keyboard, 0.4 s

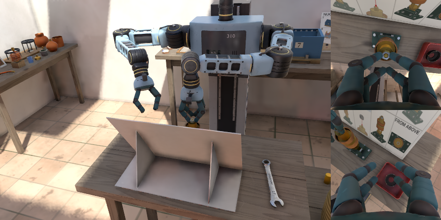R -116 546 983, 15 82 -55, -96 0 -27, 39, tips 19 -28 131, 19 28 131, -19 27 131, -19 -27 131. L 59 559 911, 0 100 0, -98 0 22, 13, tips 19 15 130, 19 -14 131, -19 -6 128, -19 7 128. Base. Camera 1503, -4 50 87, 100 9 0

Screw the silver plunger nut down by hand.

R> x1 L> d10 s12 e48 x13 thumb 0 1 0 index 0 -1 0 middle 0 -1 0 ring 0 2 0
